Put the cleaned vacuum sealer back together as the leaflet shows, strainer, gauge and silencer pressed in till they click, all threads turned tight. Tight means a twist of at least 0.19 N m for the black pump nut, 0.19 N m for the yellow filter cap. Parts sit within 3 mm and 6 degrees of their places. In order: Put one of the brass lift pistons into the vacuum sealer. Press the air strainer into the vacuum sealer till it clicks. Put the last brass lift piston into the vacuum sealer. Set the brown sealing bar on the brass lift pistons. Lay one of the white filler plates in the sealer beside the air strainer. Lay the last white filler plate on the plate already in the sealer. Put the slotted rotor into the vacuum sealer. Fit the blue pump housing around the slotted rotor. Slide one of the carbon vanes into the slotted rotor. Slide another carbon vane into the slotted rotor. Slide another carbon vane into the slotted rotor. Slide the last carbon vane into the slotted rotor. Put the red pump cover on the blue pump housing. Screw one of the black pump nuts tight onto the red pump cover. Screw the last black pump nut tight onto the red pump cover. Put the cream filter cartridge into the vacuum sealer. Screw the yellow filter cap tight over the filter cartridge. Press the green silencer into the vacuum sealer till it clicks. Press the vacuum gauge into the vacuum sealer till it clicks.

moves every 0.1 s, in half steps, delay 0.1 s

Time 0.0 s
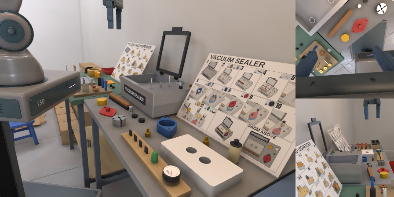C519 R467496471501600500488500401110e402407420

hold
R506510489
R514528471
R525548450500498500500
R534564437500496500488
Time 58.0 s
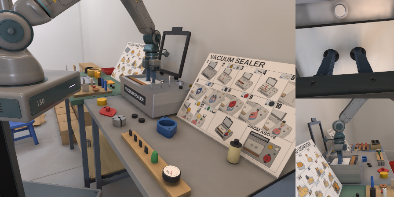C519 R508563503500600500548500412038e460447456

R490456471
R479456444500502500500
R470462416
R464472401500502500510
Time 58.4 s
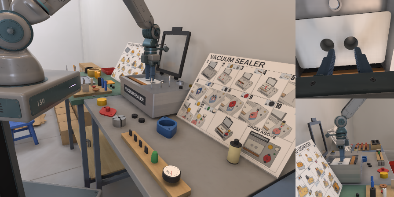C519 R505556497501600500548500412038e457439451

R460482393
R459488392499502501514
R460494390499504501500
R460500390500504500504
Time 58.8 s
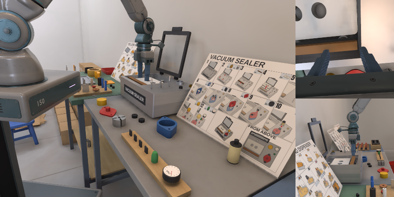C519 R497551475501600500546500411060e450428439

R460506390
R461512392499502501500
R461520392499504501500
R461528395
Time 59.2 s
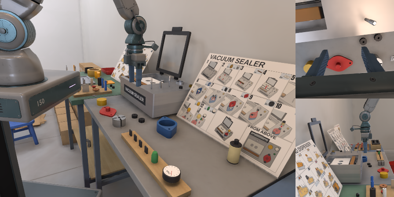C519 R489552452501600500544500410064e445421428

R463540399500502500500
R465550405
R470558419499502501500
R476560438
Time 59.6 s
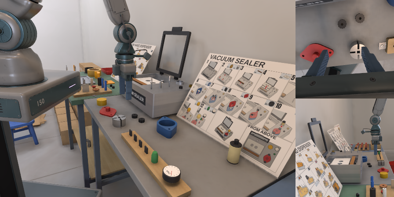C519 R481561431501600500543500410064e447422419

R485554460500502500500
R491542475
R495524488
hold
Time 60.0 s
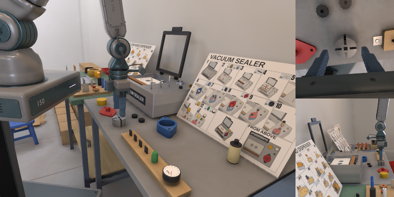C519 R477572421500600500542500409064e455428416

hold
hold
R503514500
R503528500
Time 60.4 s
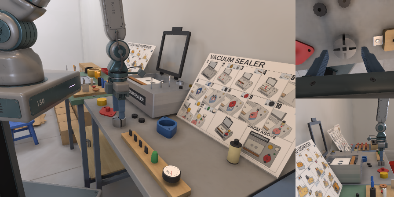C519 R477573421500600500542500409064e456429416

R501534501
R500530500499500499500
R500522500
R500514500
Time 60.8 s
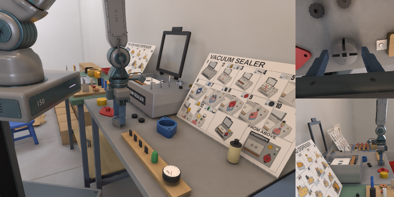C519 R477579421500600500542500409064e462434418

R500506500
hold
hold
R500500500500500500460
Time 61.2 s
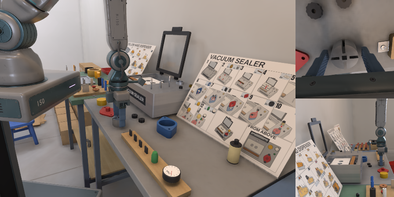C519 R477581421501600500542499409064e463436420

R500500500500500500460
R500500500500500500460
R500500500500500500490
R500500500500500500490
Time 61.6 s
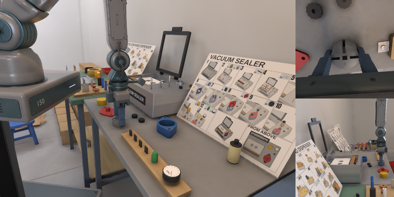C519 R477581421501600500542499409049e463436419

R500500500500500500490
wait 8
R500490500
R501474501
R510444508
R519416518
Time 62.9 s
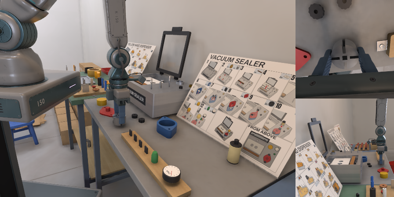C519 R477578421501600500542500409049e462434419

R535398533500498500500
R549394545
R561398553500496500500
R566406559
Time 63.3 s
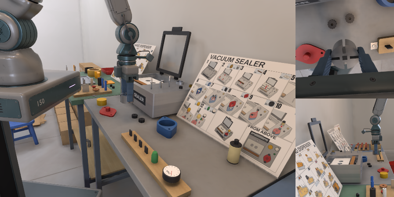C519 R486557429501600499543499410049e447422417

R572414564500496500500
R576420569500496500500
R583436573500496500500
R585458576501496499500
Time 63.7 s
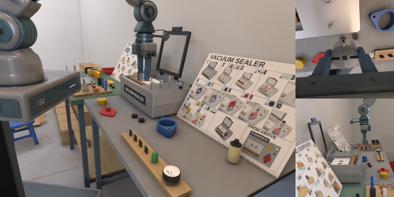C519 R501539442500600499545499411049e442419419

R576498569501496499500
R561530555
R539546535500498500500
R522544518
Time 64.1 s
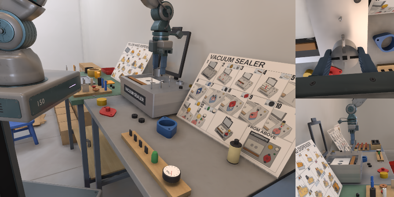C519 R516540456500600499547499412049e452426425

R508528506
hold
hold
hold
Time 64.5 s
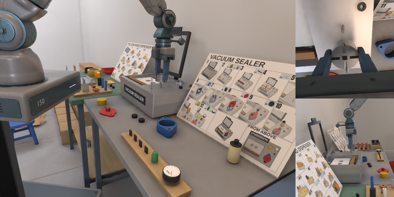C519 R518545457500600499548499412049e457431428

hold
R499498499
R499502499
R499506499
R500508500
R500508500
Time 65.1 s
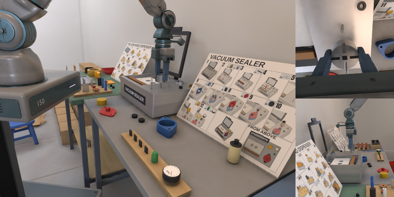C519 R518546457500600499548499412049e457431427

R500508500
R500510500
R500510500
R500510500
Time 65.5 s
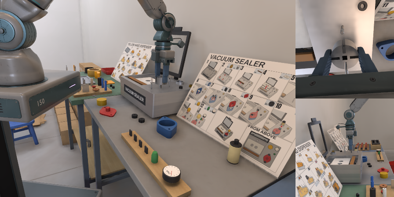C519 R518548457500600499548499412049e458432428

R500508500501500499500
R500508500
R500508500
R500510500
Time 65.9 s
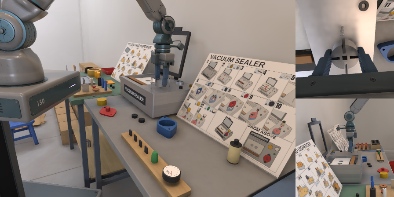C519 R518551457501600500548500412049e459433428

R500510500
R500508500
hold
hold
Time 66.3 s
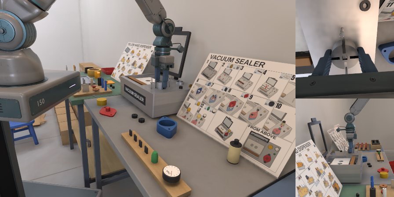C519 R518553457501600500548500412049e460434428

R500500500500498500510
R500500500500498500509
R500500500500500500500
hold
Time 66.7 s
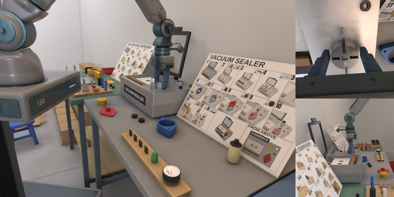C519 R518553457501600500548499413058e460434429

R499500499
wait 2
R500500500
hold
R500490500
R500468500
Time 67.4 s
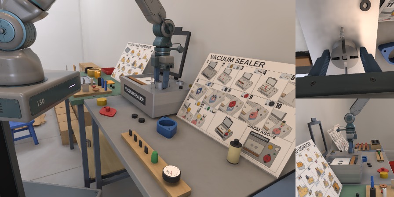C519 R518553457501600500548499412058e460434429

R501448489500494500500
R502440469500478500500
R505448446500462500507
R506466430500448500500
